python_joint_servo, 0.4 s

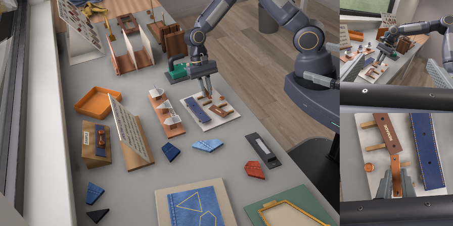R joints 52 33 41 94 -19 56 97, 472 -314 47, 10 40 -91, 97 -25 0, 14. L joints -13 -5 -15 128 74 67 72, 345 53 318, 22 -97 -7, -94 -24 24, 110. Torso joints 431. Camera 1012 494 826, -31 -68 -66, -85 51 -13
right.servo_j([0.911, 0.582, 0.719, 1.644, -0.336, 0.979, 1.686])
right.gripper.move(0.014)
left.servo_j([-0.225, -0.085, -0.265, 2.229, 1.299, 1.173, 1.248])
left.gripper.move(0.110)
torso.move(0.431)

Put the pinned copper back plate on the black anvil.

right.servo_j([0.727, 0.573, 0.742, 1.682, -0.370, 0.953, 1.910])
right.gripper.move(0.011)
left.servo_j([-0.225, -0.083, -0.266, 2.230, 1.300, 1.174, 1.245])
